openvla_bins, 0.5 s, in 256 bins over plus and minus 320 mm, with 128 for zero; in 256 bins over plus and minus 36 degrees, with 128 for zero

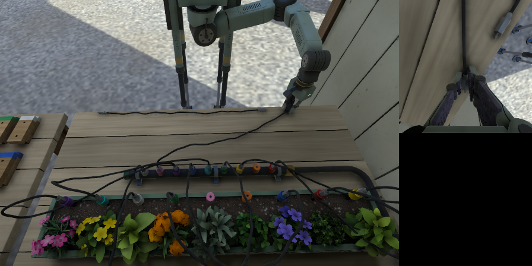R 398 -108 891, 2 55 83, -49 -72 50, 12. Base. Camera 716, -2 -55 -83

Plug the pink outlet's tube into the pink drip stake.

116 116 91 119 81 156 0 128 128 128
